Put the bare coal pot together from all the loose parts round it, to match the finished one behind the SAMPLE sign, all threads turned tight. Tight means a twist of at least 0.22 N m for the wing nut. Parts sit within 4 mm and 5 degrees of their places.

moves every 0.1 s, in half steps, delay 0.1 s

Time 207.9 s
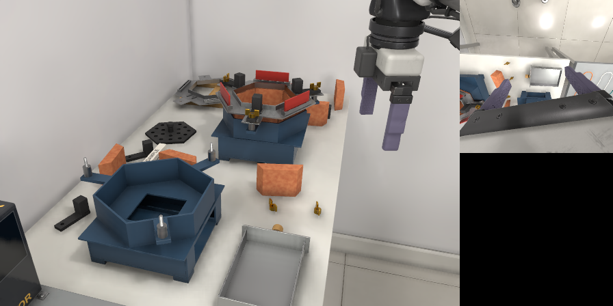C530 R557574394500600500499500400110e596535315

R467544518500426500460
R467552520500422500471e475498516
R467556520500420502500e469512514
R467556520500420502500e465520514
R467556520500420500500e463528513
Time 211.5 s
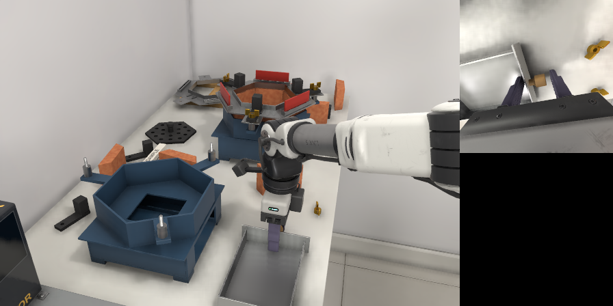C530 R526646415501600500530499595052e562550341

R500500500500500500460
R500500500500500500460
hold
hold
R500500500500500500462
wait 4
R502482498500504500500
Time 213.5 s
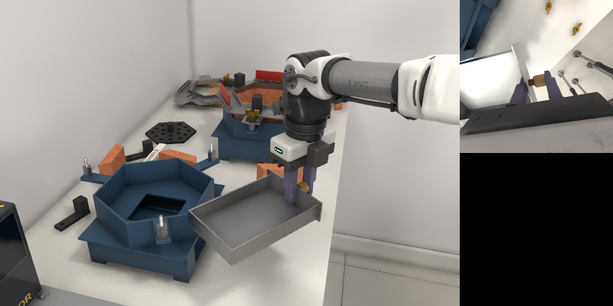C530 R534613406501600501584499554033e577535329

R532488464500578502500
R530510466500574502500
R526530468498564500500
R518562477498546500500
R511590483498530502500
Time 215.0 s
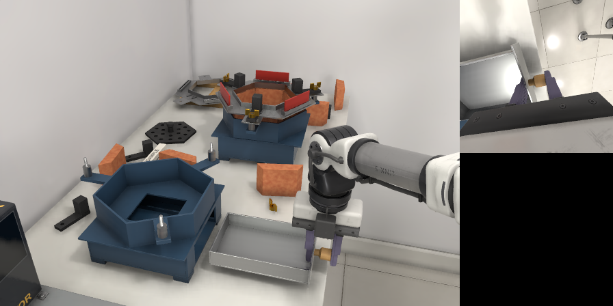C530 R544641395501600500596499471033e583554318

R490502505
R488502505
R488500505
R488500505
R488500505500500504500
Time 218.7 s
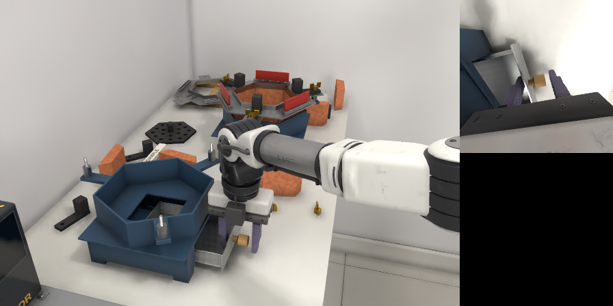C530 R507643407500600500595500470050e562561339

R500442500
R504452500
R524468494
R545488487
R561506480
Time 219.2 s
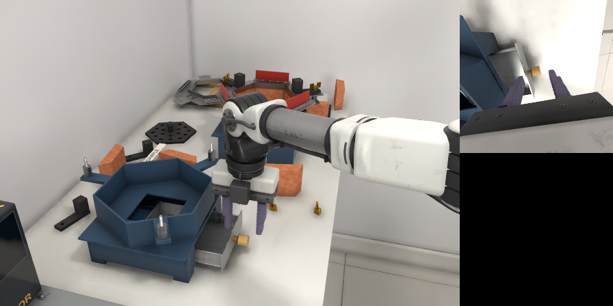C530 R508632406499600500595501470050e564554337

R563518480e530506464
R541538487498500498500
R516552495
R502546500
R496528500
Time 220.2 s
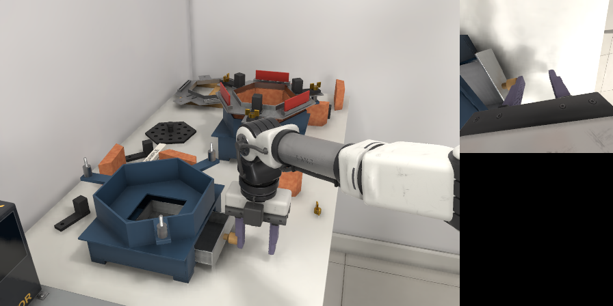C530 R513642404500600500595500470049e566559334

R465500511
R474498508
R482498505
hold
hold
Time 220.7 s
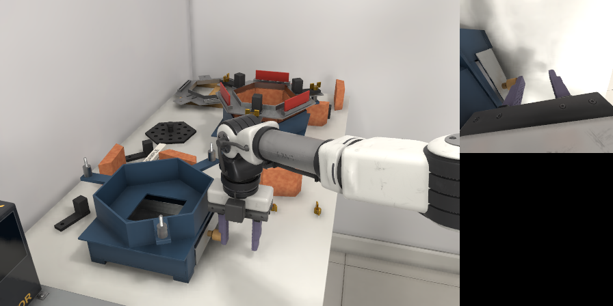C530 R507642406500600499595500470049e562560339

R498500500
hold
R500500500
R510494497
R520486495
R516472495
R508454497
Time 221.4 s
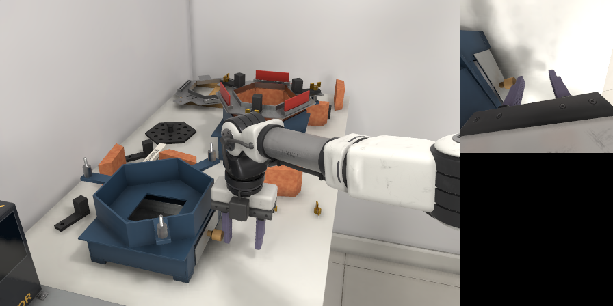C530 R509640406500600500595500470050e563559338

R502424500
R500396500
R502376502502500500500
R502372502
R500374502
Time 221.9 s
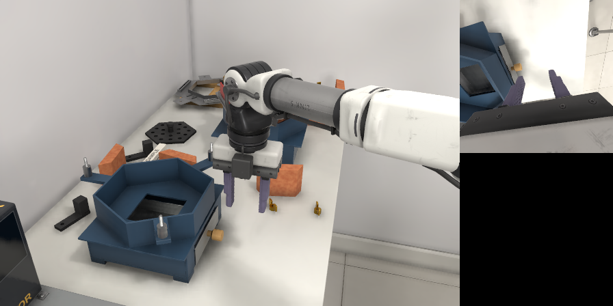C530 R509615406499600500595501470050e566548336

R500384502
R502410500
R502440500
R500472500
hold
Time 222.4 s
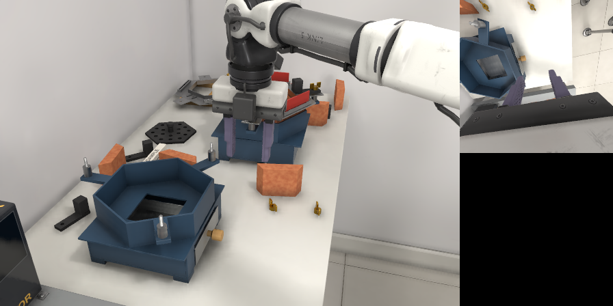C530 R509592406500600500595500470050e569536338

R500500500
R500500500
hold
B503497497
B509491493
B516485488
B523478483
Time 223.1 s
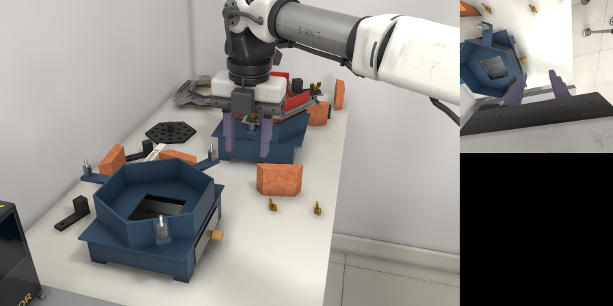C530 R509591409500600500595500470050e567535341

B528473478
B533468474
B537464470
B540460468
B542457466
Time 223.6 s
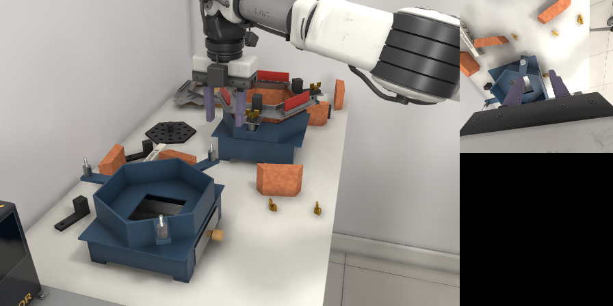C530 R498591441500600500592500462050e551535368

B544456465
B545456464
B544456465
B542458466
B540460468
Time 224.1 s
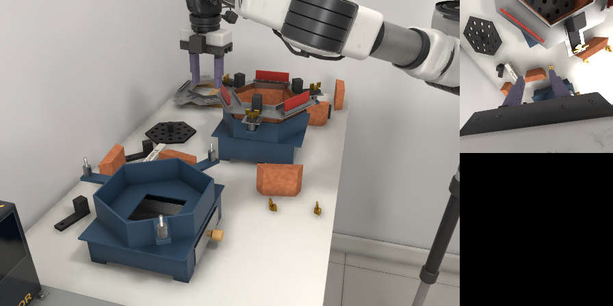C530 R488591492500600500587500450050e532535413

B536464471
B532468474
B527473478
B522479483
B516485488
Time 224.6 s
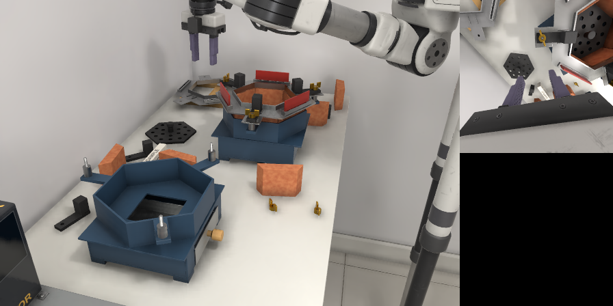C530 R485591534500600500581500442050e520535451

B509492493
hold
hold
hold
hold
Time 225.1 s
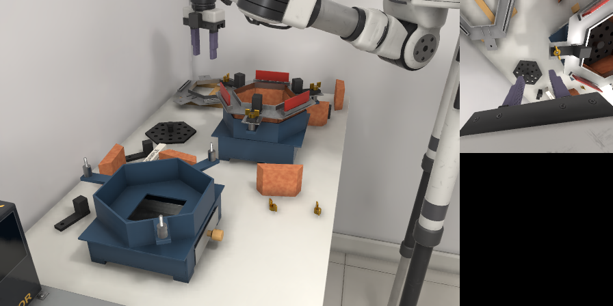C530 R485591543500600500580500440050e518535459

hold
hold
hold
R494494498
R484492495500500500494
R467510492500502500500
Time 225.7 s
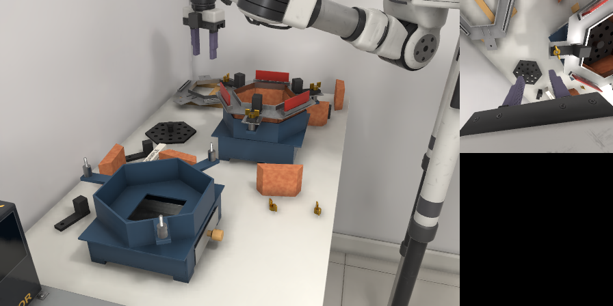C530 R485591543500600500580500440050e518535459

R451540487
R441574486500504500500
R439598484
R441610486500504500500
R443614486
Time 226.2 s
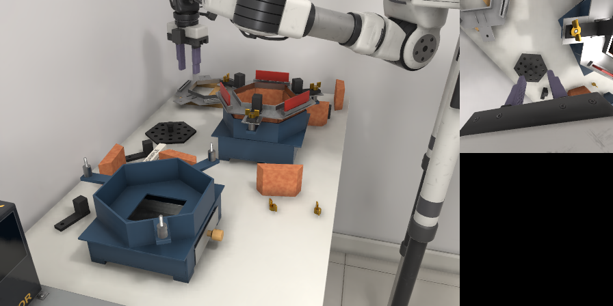C530 R472604540500600500578500438044e515543461

R447610486500502502500
R453602487500502502500
R465580490500502502500
R478554496
R490526499
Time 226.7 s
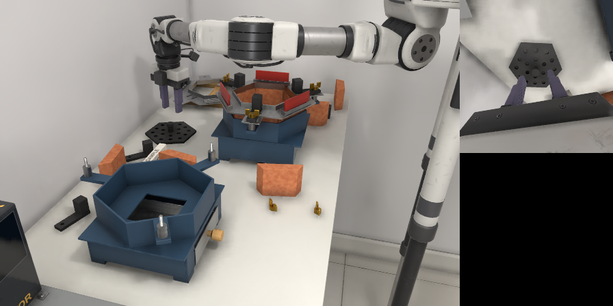C530 R460631537501600500577500436044e512558465

R496508498
hold
R500500500
R500502500
R500512498
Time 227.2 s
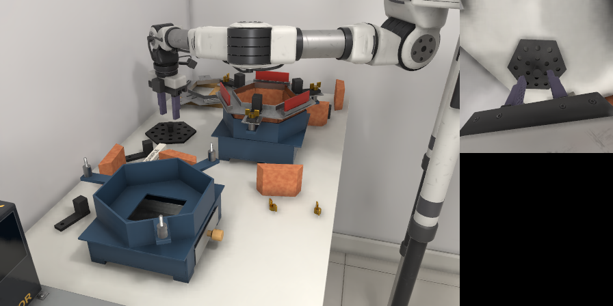C530 R458634537500600500577500436044e512560465

R498526496500502498500
R498540496
R498546498
R500538498
R500526500
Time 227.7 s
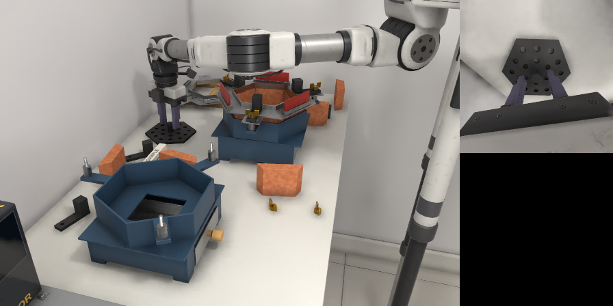C530 R458642536501600500576499435044e511564466

R500512500
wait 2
R500500500500500500460
R500500500500500500460
R500500500500500500460
hold
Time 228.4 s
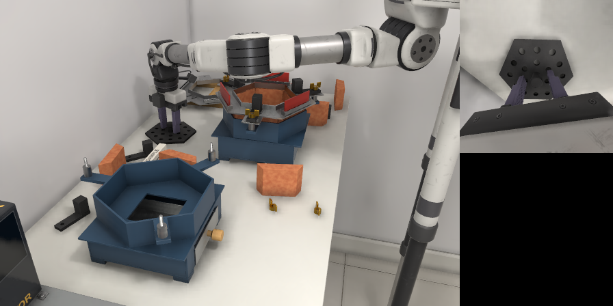C530 R458645536501600500576499435044e511566466

R500500500500500500462
hold
hold
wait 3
R500482498
R501462490
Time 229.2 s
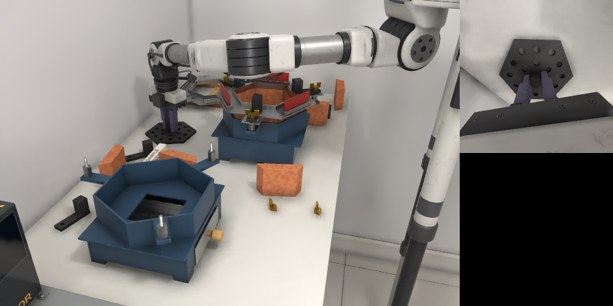C530 R458645536501600500576499435021e511566466

R502434472500498500500
R504414448
R506416419500498500500
R507432397500496500500
R508446383500496500500
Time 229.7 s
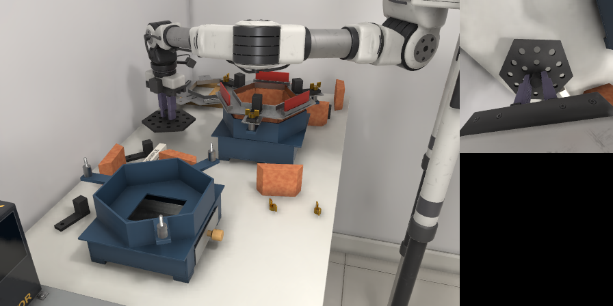C530 R459628523501600500577499436021e514557456

R509450377500496500500
R511454375500496500500
R511456375500496500500
R511456377500496500500
R509454377500494500500
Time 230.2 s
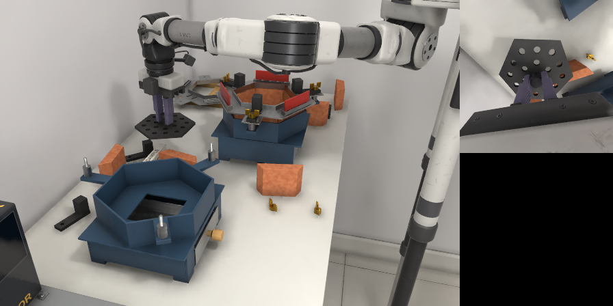C530 R461617491501600501579500439021e527550433

R509458375
R509460375500496500500
R511466373500496500500
R511474373498494500500
R511480371498494500500
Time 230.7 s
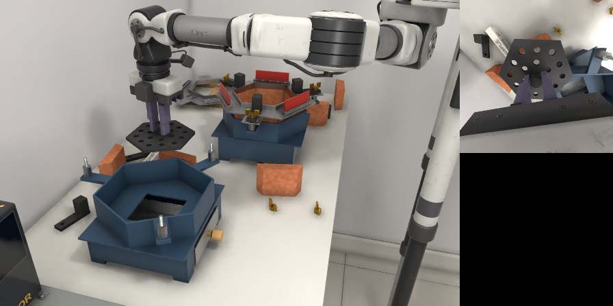C530 R464608458501600501582500442021e542546418

R509484373500496500500
R509494377500496500500
R510510385500496500500
R508538407500496500500
R505558433
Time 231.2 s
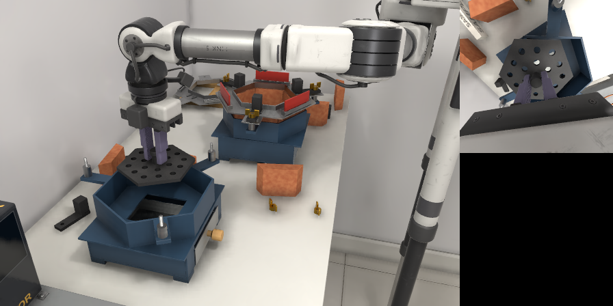C530 R466608426501600501584500446021e553547409

R503560464
R503544482498498500500
R502522496
hold
hold
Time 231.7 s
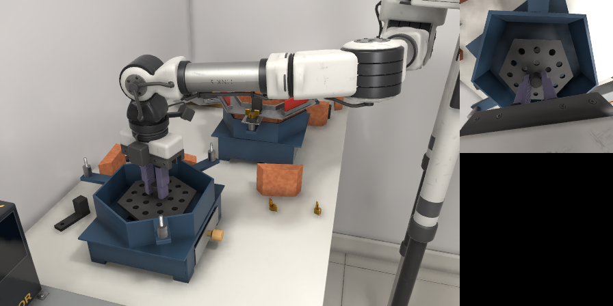C530 R466621419501600500585500447021e555554407

hold
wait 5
R498498498500502500500
R498502496
R498504498
R500506500
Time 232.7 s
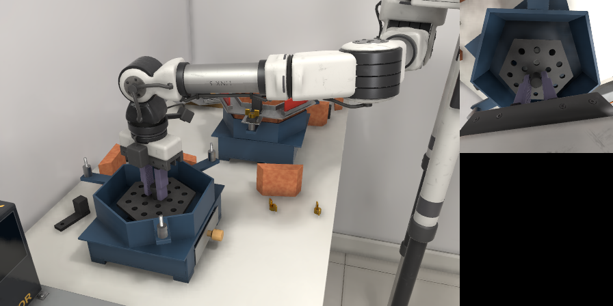C530 R466622419501600500584500446021e555554407

R500506502
R502508500
R502508500
R502508500
R500506500
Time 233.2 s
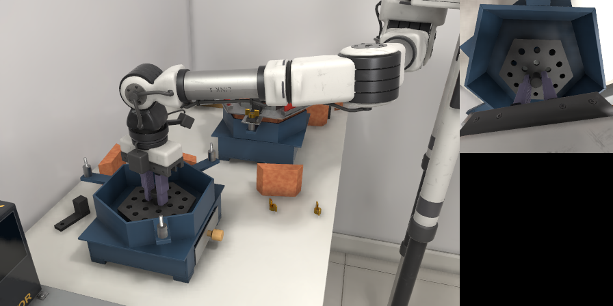C530 R466625419501600500584500446021e555556407

R500506500
R500504500
hold
hold
R500496500
hold
hold
hold
R500500500500500500515
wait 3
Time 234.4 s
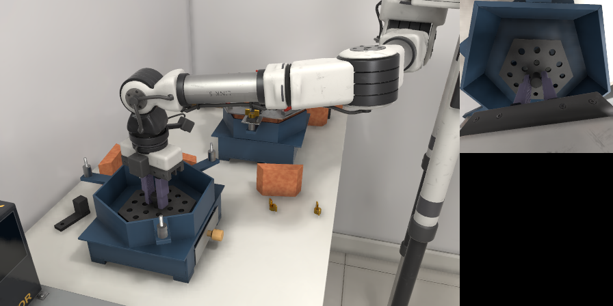C530 R466626419501600500584500446021e554557407

hold
hold
R500494500
R500478500
R500456502500500500510
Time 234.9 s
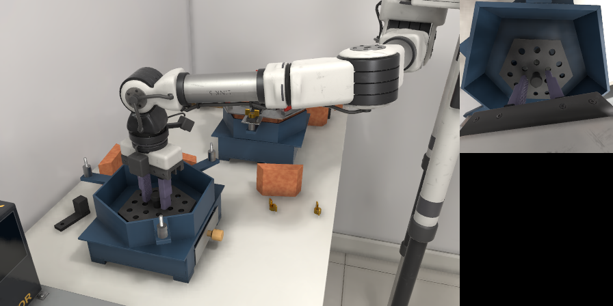C530 R466625419501600500584500446036e554557407

R497428508500498500500
R488414523502496500500
R469426548500490500500
R453456571500486500500
R440490592500482500500
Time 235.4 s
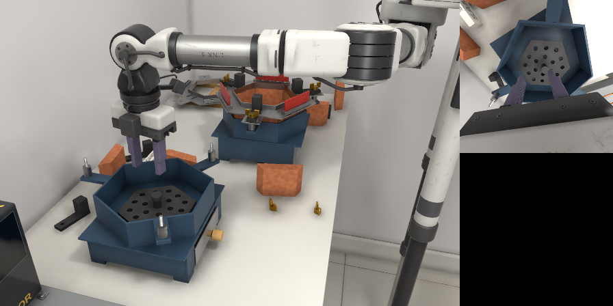C530 R463609424500600500586500449046e552548410

R435516603500478500500
R431532607500478500500
R431540607500480500500
R433546605500480502500
R435550601500480502500
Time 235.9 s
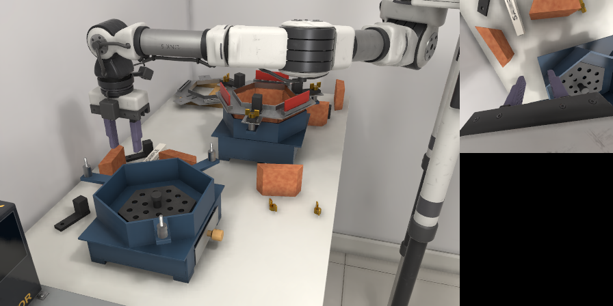C530 R444614453501600500595499467046e533551426

R440552592500480502500
R447548580500482502500
R462540557500488502500
R478528534500494502500
R491514515
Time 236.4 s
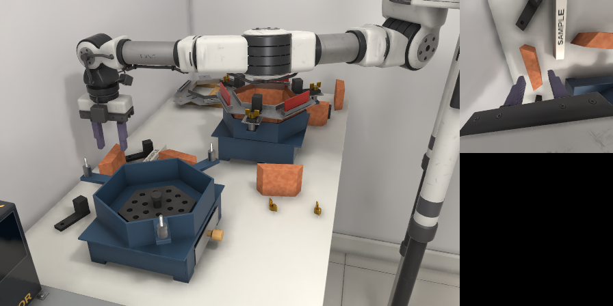C530 R432625472501600500598500481046e518559446

hold
hold
R500508498
R500518496500500498500
R500528496
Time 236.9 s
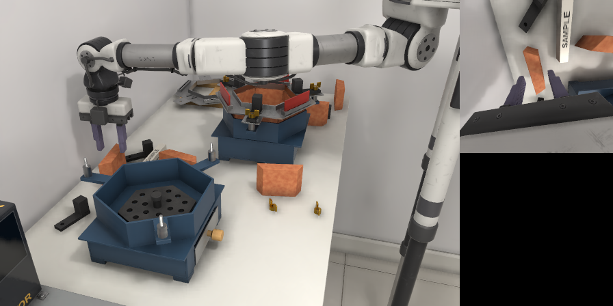C530 R431628474500600500598500482046e517560448

R498532498
R500526500
R500518500
hold
R500504500
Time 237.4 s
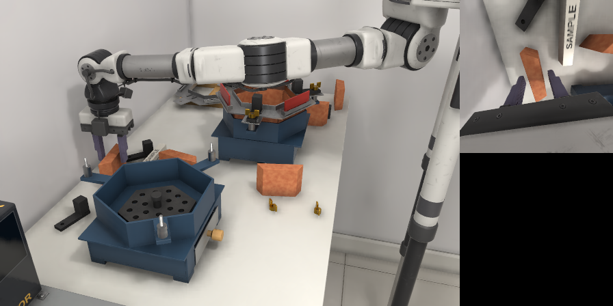C530 R431634474501600500598499482046e517564449

hold
R500500500498500500460
R500500500498500500460
R500500500500500500460
R500500500500500500460
R500500500500500500472
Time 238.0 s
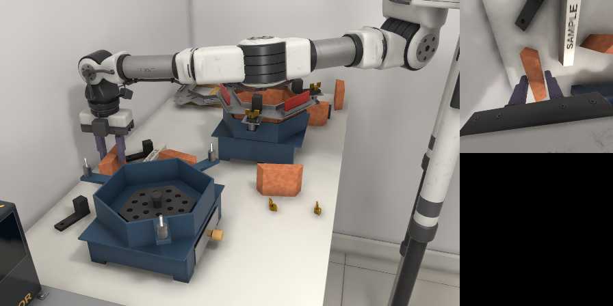C530 R431634474501600500598499482028e517564449

hold
hold
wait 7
R502484496
R503464492
R508434475500502500500
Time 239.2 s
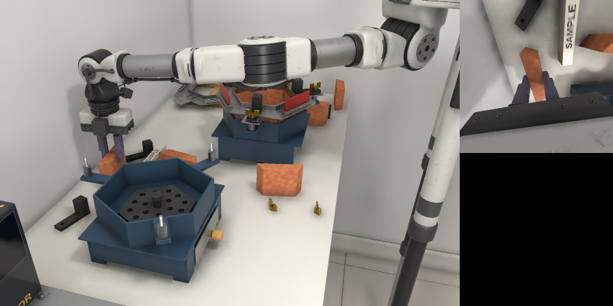C530 R431633473501600499598499482026e517564449

R515414461
R522404440500504500500
R527404430502506500500
R529406424502506500500
R531408422500506500500
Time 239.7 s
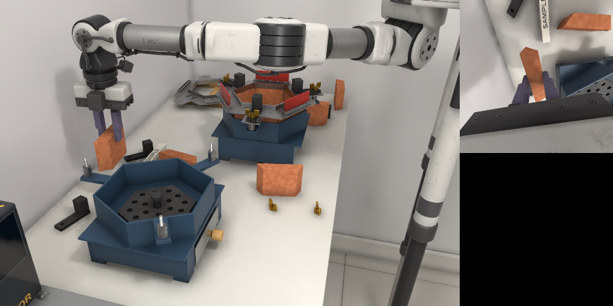C530 R436611460501600500598499479026e522553439

R533414422500506500500
R534422415500506500500
R536442409500506500500
R535466403500506500500
R532506412500506500500
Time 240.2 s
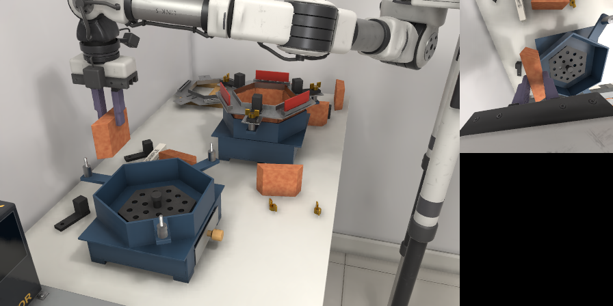C530 R445592437500600500596500473026e533542428

R527538428
R519570455
R508584477500502500500
R503576492
R500552498
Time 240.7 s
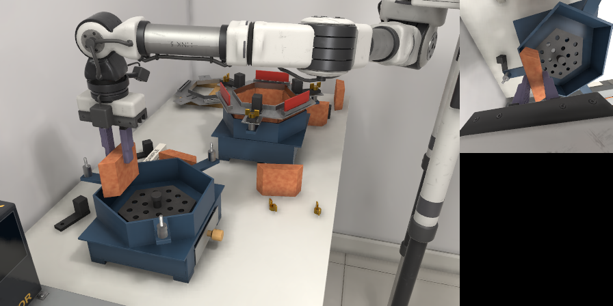C530 R449607424500600500596500470026e539548420

R500524500
hold
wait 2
R498498502
R494500502
R490502503
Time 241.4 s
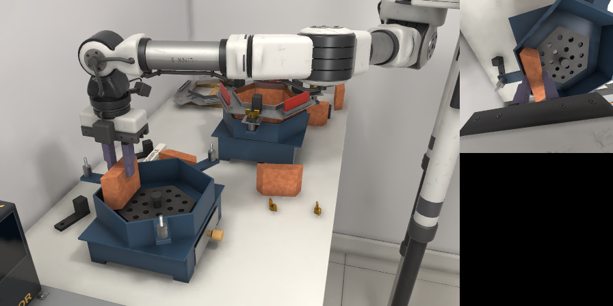C530 R449612424500600501596500470026e539552419

R488502503
R488500503
R490500503
R492502503
R494506500
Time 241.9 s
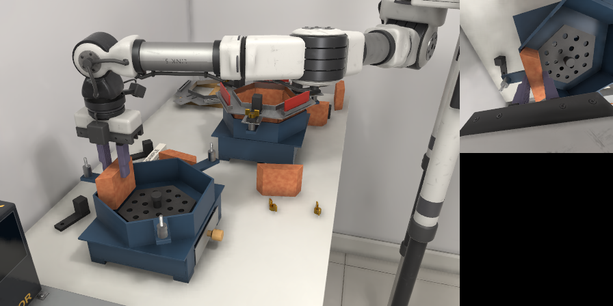C530 R447613425500600501596500470026e537553421

R498508500
R500508500
R500508500
R500510500
R500508500
